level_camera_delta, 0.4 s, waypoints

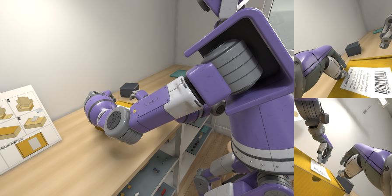R -90 397 747, -55 52 65, -43 -85 32, 19, tips 15 30 125, 21 64 125, 4 64 125, -13 64 122. L -220 431 789, 15 88 46, 14 44 -89, 8, tips 14 -35 124, 21 -58 125, 4 -58 125, -13 -59 121. Base. Camera 516, -2 45 89, 100 4 0

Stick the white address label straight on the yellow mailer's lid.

R490477515453472475551t500472500i500528500m500528500r500525500 L499506499499500500507t493507501i500500500m500500500r500500500 B500500500
